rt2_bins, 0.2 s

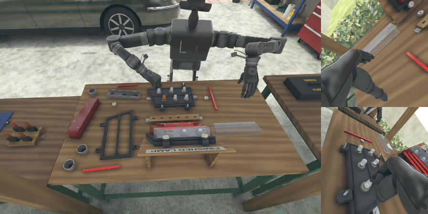R 427 -195 76, 3 27 -96, 37 89 26, 0, tips 21 44 81, 17 48 125, 6 44 74, -10 41 66, -22 38 60. L 463 299 136, 0 0 -100, -100 1 0, 96, tips 15 12 123, 21 -106 124, 4 -106 125, -13 -107 122, -28 -104 102. Base. Camera 1169 -103 783, -63 -7 -77, -10 100 -1

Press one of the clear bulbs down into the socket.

0 127 128 117 128 128 128 255 128 128 128 128 127 128 128 128 128 128 128 128 128 128 128 127 128 128 128 128 128 0 128 128 128 128 128 128 128 128 128 128 128 128 128 128 128 128 128 128
